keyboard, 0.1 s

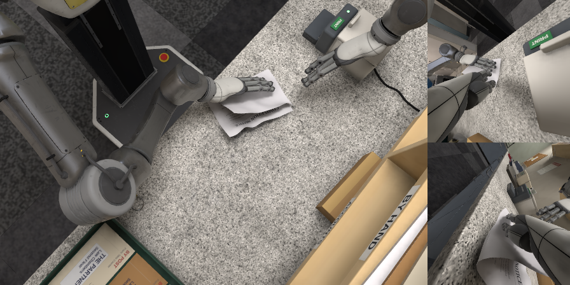R 60 962 327, 28 89 -35, 83 -5 56, 40, tips 30 105 101, 29 155 104, 5 166 110, -19 156 105. L 343 838 361, 24 87 -43, 95 -29 -7, 37, tips 30 -105 101, 29 -154 104, 5 -162 114, -19 -156 105. Camera 953, -1 97 23, 100 1 0

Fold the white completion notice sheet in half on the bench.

R> s4 q1
